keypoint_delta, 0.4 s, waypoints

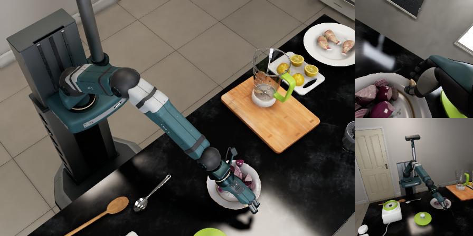R 208 1373 605, 28 96 3, 61 -15 -77, 29, tips 15 25 124, 21 69 125, 4 69 125. Camera 2320, -2 82 57, 100 3 0

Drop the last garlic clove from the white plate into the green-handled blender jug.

R500498487492498510484506515t500500500i500500500m500500500
